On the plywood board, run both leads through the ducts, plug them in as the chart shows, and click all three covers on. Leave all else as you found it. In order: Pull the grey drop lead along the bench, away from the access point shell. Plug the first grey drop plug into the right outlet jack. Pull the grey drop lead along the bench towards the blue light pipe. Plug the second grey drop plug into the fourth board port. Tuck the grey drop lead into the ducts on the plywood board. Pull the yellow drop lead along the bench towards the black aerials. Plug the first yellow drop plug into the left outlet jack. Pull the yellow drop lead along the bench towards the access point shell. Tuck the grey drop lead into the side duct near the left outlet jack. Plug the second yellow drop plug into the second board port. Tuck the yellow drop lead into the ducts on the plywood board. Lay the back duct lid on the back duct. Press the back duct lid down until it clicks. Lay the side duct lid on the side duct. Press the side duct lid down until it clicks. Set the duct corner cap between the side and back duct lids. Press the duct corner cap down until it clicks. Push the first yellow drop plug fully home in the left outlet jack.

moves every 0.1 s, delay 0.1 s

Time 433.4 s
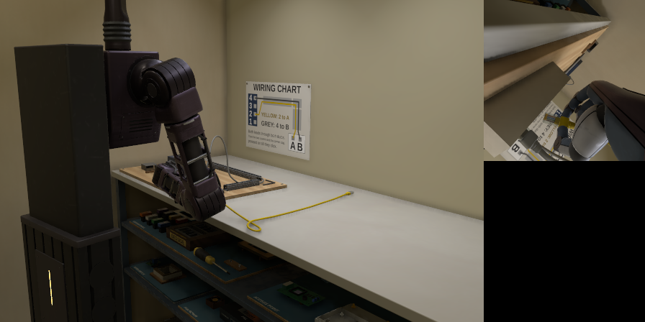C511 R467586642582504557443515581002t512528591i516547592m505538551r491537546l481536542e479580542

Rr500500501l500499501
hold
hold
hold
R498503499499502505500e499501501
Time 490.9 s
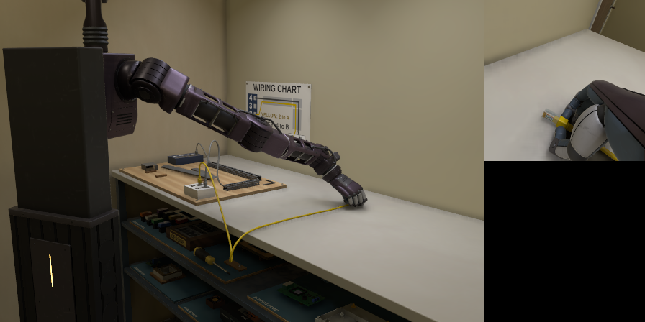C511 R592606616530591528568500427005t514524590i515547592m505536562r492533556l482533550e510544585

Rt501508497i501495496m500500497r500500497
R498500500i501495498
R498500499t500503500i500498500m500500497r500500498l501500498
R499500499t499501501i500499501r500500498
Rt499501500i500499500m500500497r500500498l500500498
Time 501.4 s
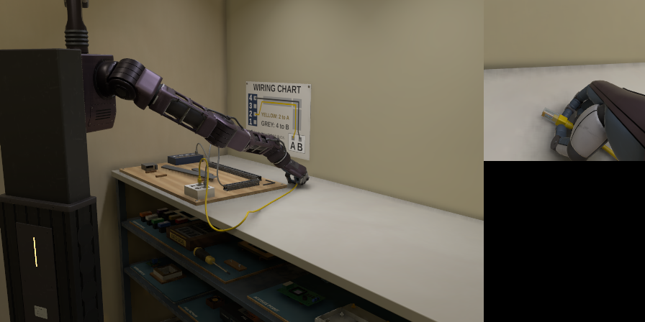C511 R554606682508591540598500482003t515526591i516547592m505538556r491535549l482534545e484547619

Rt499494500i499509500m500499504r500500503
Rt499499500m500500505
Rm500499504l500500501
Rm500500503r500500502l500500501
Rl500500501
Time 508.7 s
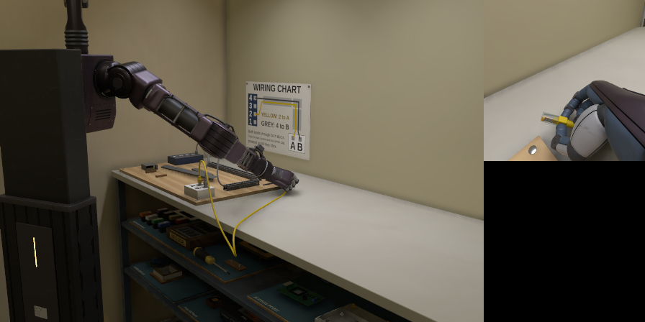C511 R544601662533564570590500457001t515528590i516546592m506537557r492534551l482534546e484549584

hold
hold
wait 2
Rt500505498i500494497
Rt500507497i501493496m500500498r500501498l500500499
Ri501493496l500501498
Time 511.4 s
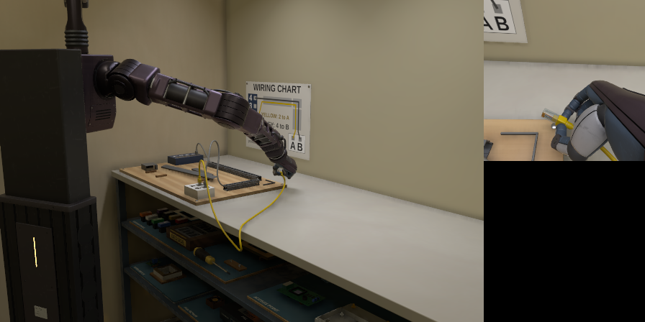C511 R537594667474582551595511530001t515528591i516546592m506538553r492536547l482535543e494528585

R493499506502482498500
R493500505502482497500
R493500505502482497500
R494500504501488498500
hold
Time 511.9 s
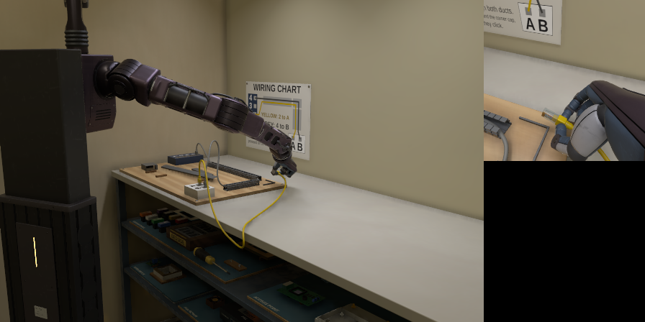C511 R534594670462582543581507559001t515528591i516546592m506538553r492536547l482535543e493533588

hold
R499499500
R497500501
R488504506501498500500
R479509512502496501500
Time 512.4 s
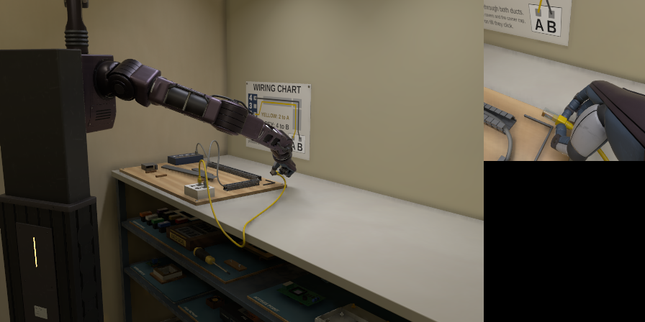C511 R533595671460582542578506562001t515528591i516546592m506538553r492536547l482535543e493534589

R475511515502495502500
R476510516502496502500
R479505516503498502500e498506506
R483502516504500503500e499504506
R486499516504501503500
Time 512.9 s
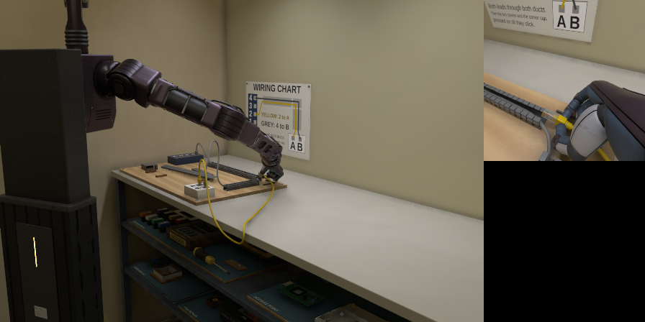C511 R521599678455578543574506567001t515528591i516546592m506538553r492536547l482535543e492538591

R486499516502500503500
R487498516501500502500
R487499516
R486500517498499500500t500510495i502492496
R486499518496498500500t500512494i502490495
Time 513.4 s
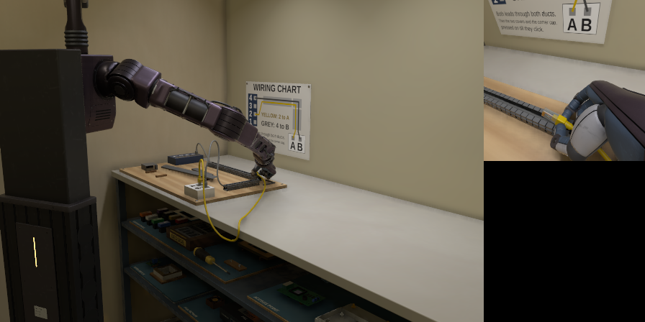C511 R515598687452575545574507567001t516528591i516545592m506538553r492536547l482535543e491539595

R485498520494497500500t500510495i501492495r499501499
R483498522493497501500t500511494i499491494
R482498524494498502500t501513494i500489493
R481499526495498503500t501512494i500490494
R480499526496498503500t501510495i501491495l500501500
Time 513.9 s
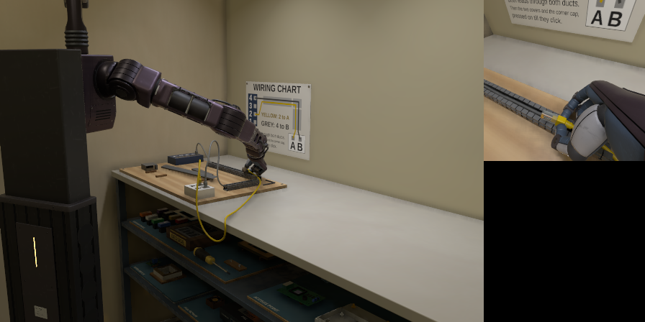C511 R507598698449578535571516569001t515528591i517545592m506538553r491537547l482535543e492538605

R480499525496499503500t501509495i500492495
R487499516t501510494i501491494
R494499506t501509495i501492495
Rt501508496i501493496
hold
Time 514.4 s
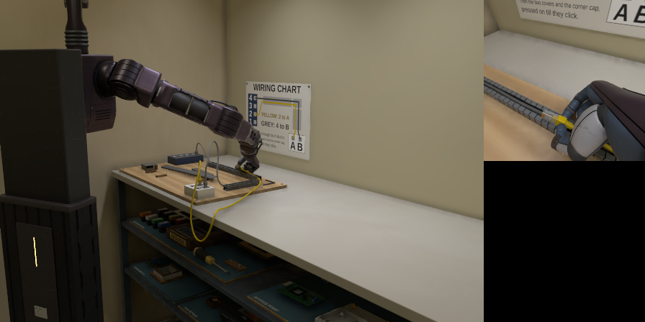C511 R500598706446578531569521569001t515528591i516545592m506538553r491537547l481536543e490540614

hold
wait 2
R492500508499503501500
R486500517498506502500
R482499522498506502500t501509496
R482499523498505501500t501511495i502491495e494499519
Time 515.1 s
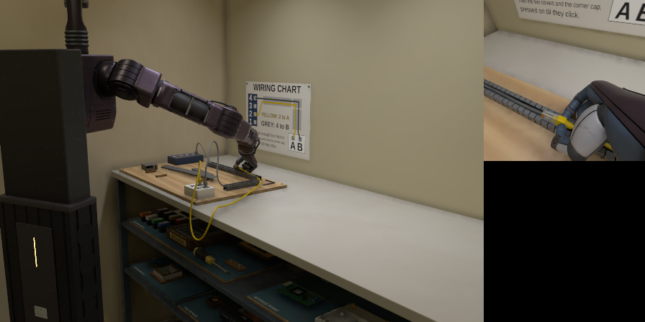C511 R498598709446577532572523566001t515528591i516545592m506538553r491537547l481536543e489540617

R482500522t501512494i502490494e493499520
R482500522499502499500t501513493i502489493
R481500523t501512494
R481500523499501499500t502513493i502488492
R482500523
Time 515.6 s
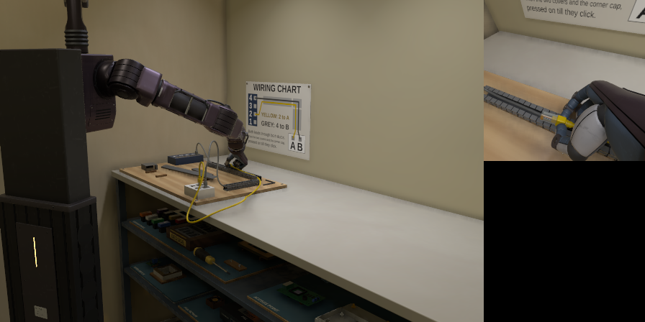C511 R489598721447578533575525561000t515529591i517545592m506538553r491537547l481536543e485540628

R482500523t501511494i501489493
R482500522499501499500t502512494
R483500520t502513493i503488492
R489500513t502512494i502489493
R496500504t501508496i501493496
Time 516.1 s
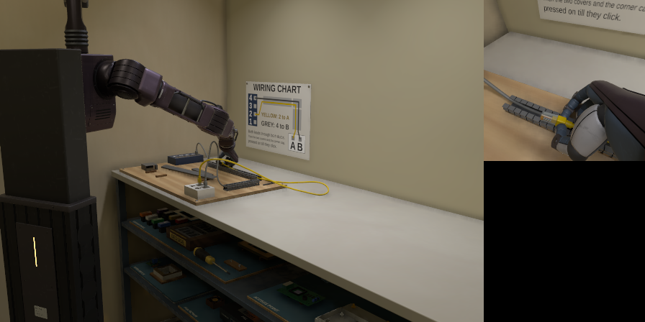C511 R480598733449579532576525560001t515528591i516545592m506538553r491537547l481536543e478541639

R499500500t501510495i502491495
Rt501511494i502490493
Rt501508496i501493496
Rt501510495i501491495
Rt501508496i501493496
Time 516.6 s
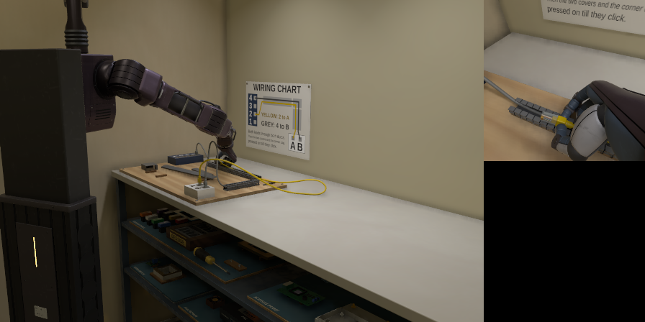C511 R480598734449579533576525560001t515528591i516545592m506538553r491537547l481536543e477541640

hold
Rt501510495i499492494
Rt502511495i501490494
Rt502510495i501491494
Rt502511494i502490494
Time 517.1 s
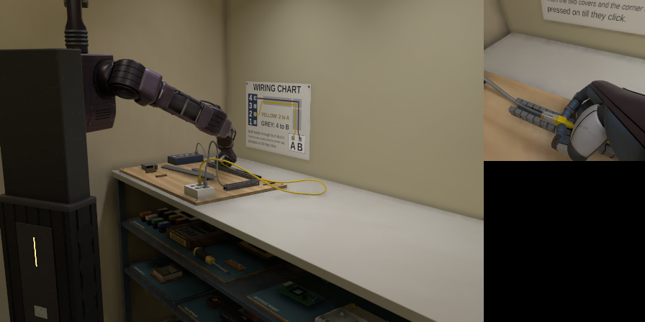C511 R480598734449579533576525560001t515528591i516546592m506538553r491537547l481536543e477541640

Rt501510495i502491495
Rt501508496i501493496
Rt501506497i501494497
Rt500502499i500498499
Rt500499500i500501500
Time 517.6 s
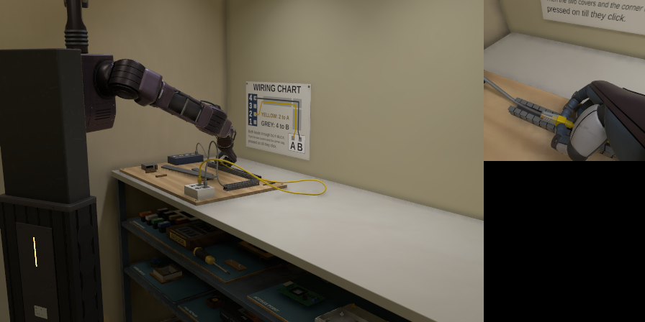C511 R480598734449579532576525560001t515528591i517545592m506538553r491537547l481536543e477541640

Rt500497500i500503500
Rt500495500i500505500
Rt499490501i499512499m500499504r500500502l500500502
Rt499494500i497513499m500500505r500498505l501498504
Rt500499500i497512500m500500505r500498506l501498505
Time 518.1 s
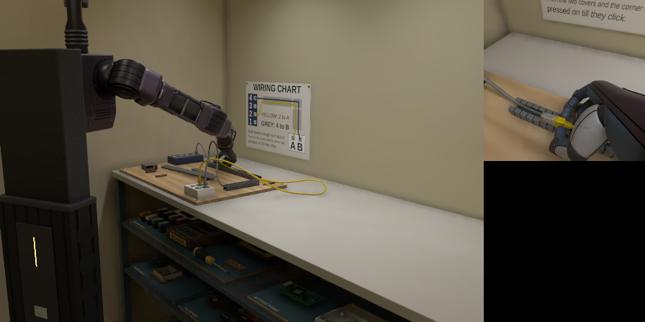C511 R480598734449579533576525560009t515523591i517550591m506538553r491537547l481536543e477541640

Ri497507499m500500505r500499503
Ri499499500m500499504r500500502l500499503
Rt500501500i500496501m500499504r500500502l500499503
Rl500500504
Rl501500504
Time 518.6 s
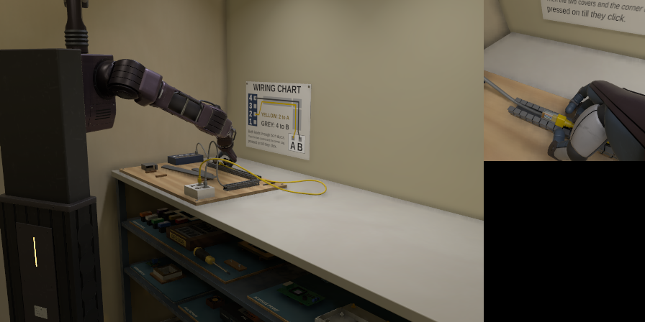C511 R480598734449580532576525560015t515521591i514561591m506537560r491535553l482533548e477541640

Ri500499500r500499501
R498496498
R499491497
R499487497r500500501l500500499
R498487497
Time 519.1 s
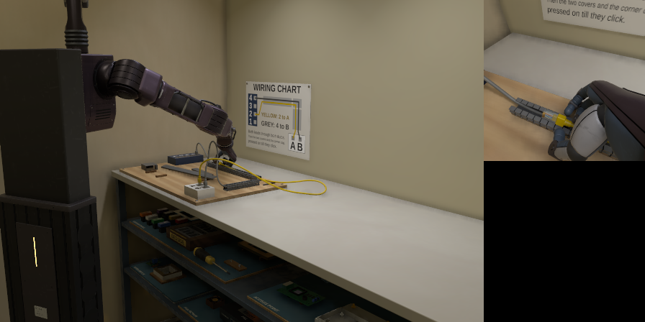C511 R480597734449580532576525560012t515522591i514557592m506536562r491534555l482533553e478541639

R499492498
R499496499l500500498
hold
hold
hold
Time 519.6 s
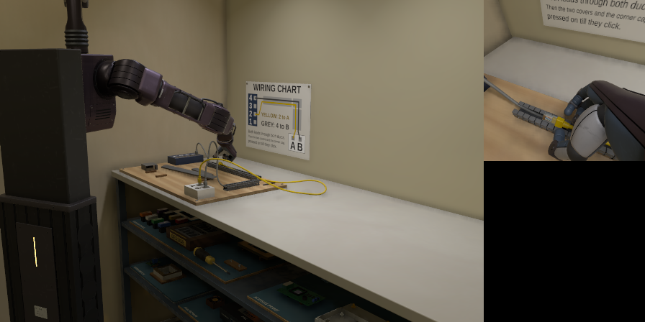C511 R480593733449579532576525560012t515522591i514557592m506536562r491534556l482533551e479540638

R500499499
R501500497 B501501500
R501500496 B502503501
R502499495 B502504501
R503499494 B503505501
R505499492 B504506501
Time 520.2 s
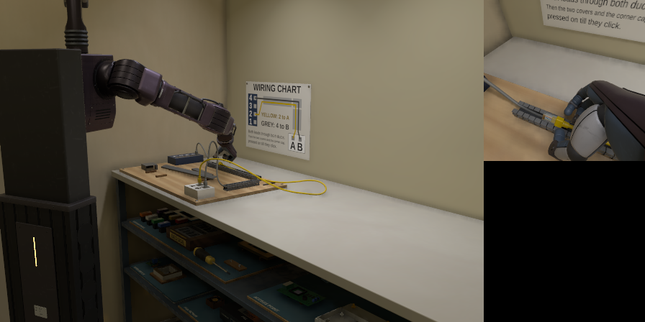C511 R480593733449579532576525560012t515522591i514557592m506536562r491534556l482533550e479540638

R506499491500501500500 B505507502
R506499491 B505508502
R507500489 B505509502
R508500487e509495489 B506510503
R509499486e509495488 B506511503
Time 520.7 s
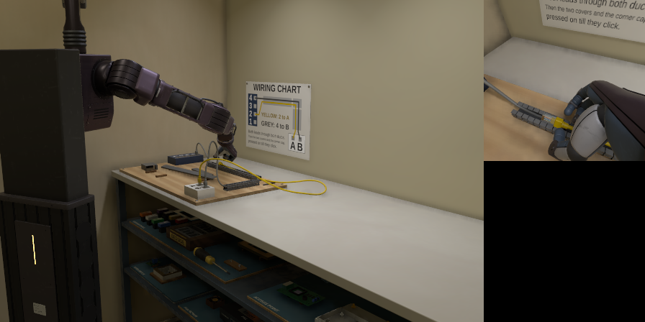C511 R480593733449579533576525560012t515522591i514557592m506536562r491534556l482533550e479539638

R510499486500501500500 B507512503
R510499486 B507512503
R511499484 B508513503
R511499484500501500500 B508513503
R511499484 B508514504
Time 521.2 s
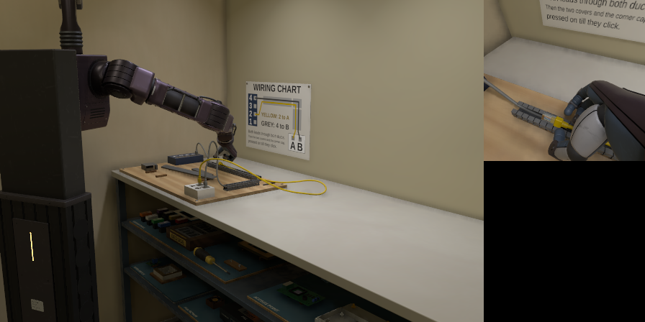C511 R480593733449579533576525560012t515522591i514557592m506536562r491534556l482533550e479538638

R512500483 B508514504
R512500482 B509514504
R512499482500501500500 B509514503
R513499483 B509515503
R513499482500501500500 B508515504
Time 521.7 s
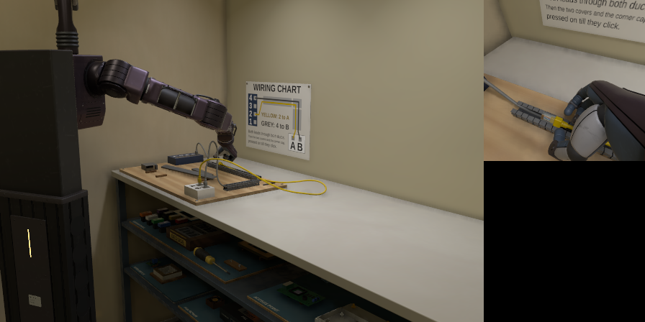C511 R480593733449579533576525560012t515522591i514557592m506536562r491534556l482533550e477536639

R512499483 B508514504
R512499483500501500500 B508514504
R512499483 B509514503
R511499484 B508513503
R510499485 B508512503
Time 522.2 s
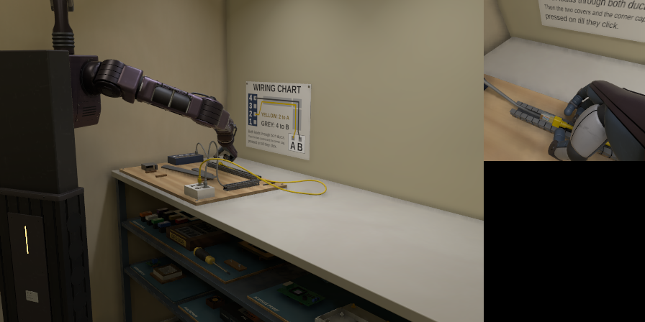C511 R480593732449579533576525560012t515522591i514557592m506536562r491534556l482533550e473534640

R511500484500501500500 B507512503
R510500486 B507512503
R509499487 B507511503
R508499488 B506510503
R508500489500501500500 B505509502
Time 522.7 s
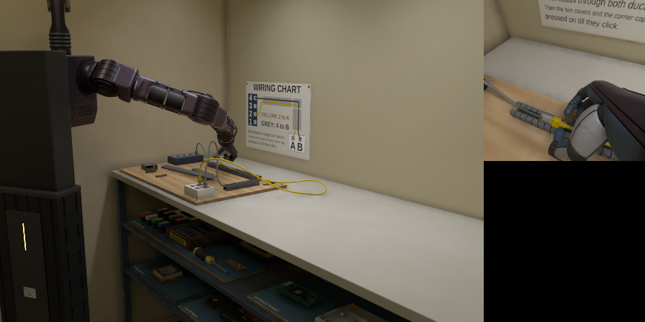C511 R480593732449579533576525560012t515522591i514557592m506536562r491534556l482533550e470533641

R507499490 B505509502
R505498490 B505508502
R504499492 B504506502
R503500494 B503505501
R503500495 B502504501
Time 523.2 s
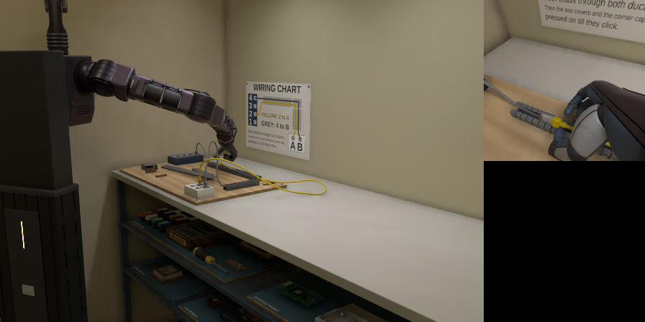C511 R480593732449579533576525560012t515522591i514557592m506536562r491534556l482533550e468531642

R502499496 B502503501
hold
R500499499
hold
hold
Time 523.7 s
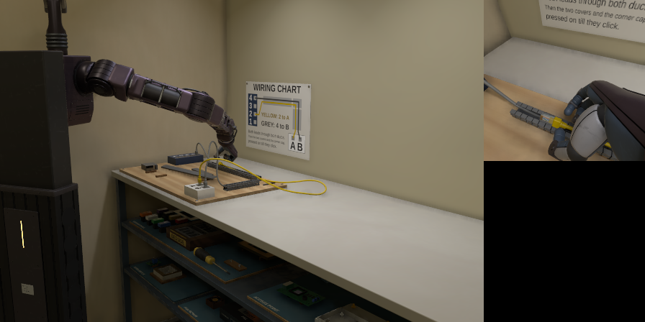C511 R481593733448579533576525560012t515522591i514557592m506536562r491534556l482533550e467531643

hold
hold
R499501501499500492500
R499504501497499484500
R499504502497499481500
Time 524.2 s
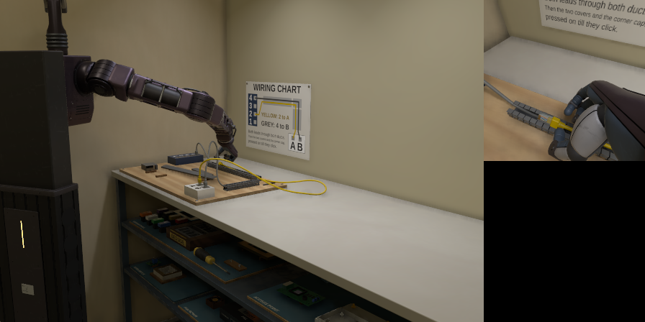C511 R481594732454583532578520560012t515522591i514557592m506536562r491534556l482533550e467531642

R498505502498499482500
R499508502499500485500
R499510501501500490500
R499507500501500495500
hold
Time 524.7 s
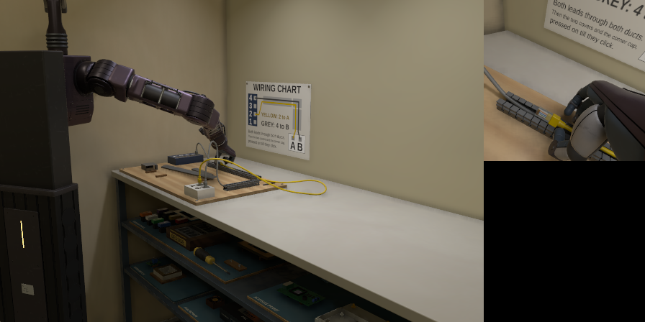C511 R482598733477593530580501560012t515522591i514557592m506536562r491534556l482533550e466533643

hold
hold
Rt500505500i501495500
hold
Ri501495500
Ri500495500
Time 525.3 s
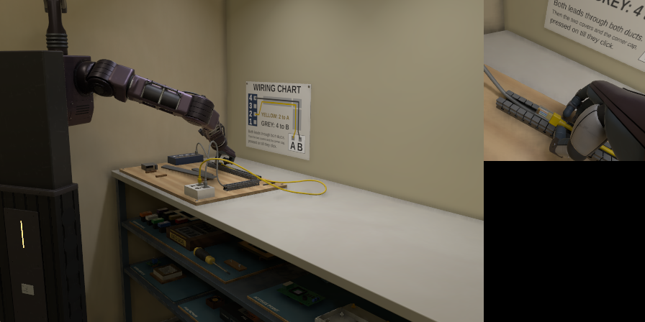C511 R482598733477593530580500560006t515526591i515553592m506536562r491534556l482533550e466534643

Ri500495500
Rt500496500i501495500
Ri501494500
Ri501495500
Rt500501499i500499499
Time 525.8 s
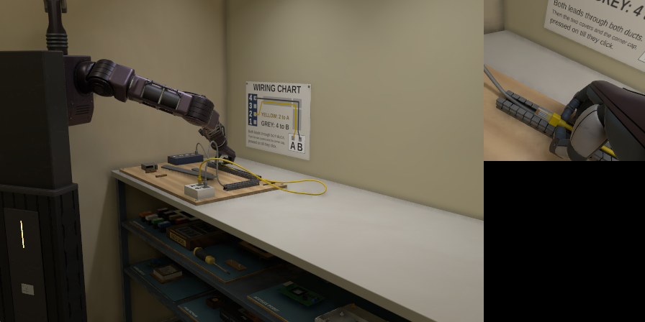C511 R482598733477593530580500560005t515524591i516546592m506536562r491534556l482533550e466534643

Rt500505498i500498497m500500499r500500499l500500499
Rt501507497i501496496m500500497r500500497l501500498
Rt501507497i501495497
Rt501505499m500500497l501500498
Rt500506498i500495498m500500497r500500498l501500498
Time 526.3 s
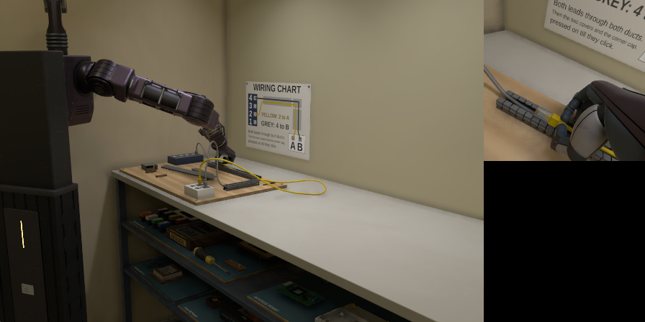C511 R482598733477593530580500560000t515527589i516544590m506536560r491534554l482533548e466534643

Ri501494497r500500498
Rt500506498m500500497r500500498l500500498
Ri501493497r500500498l500500498
hold
Rm500500498r500500498l500501498
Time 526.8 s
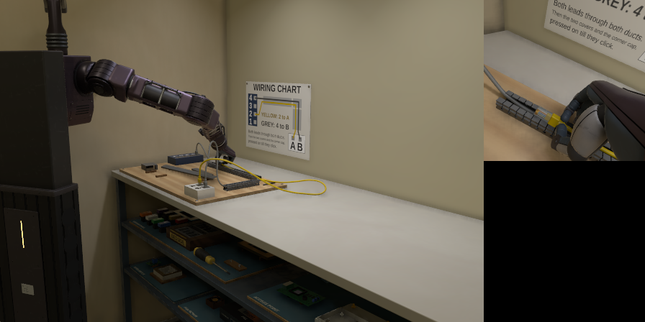C511 R482598733477593530580500560000t515528590i516544591m506537556r492534551l482533545e466534643

hold
R499499500499500501500
R499496500497500503500m500501499r500501498l500501499
R499494500495500506500
R499495500492500510500
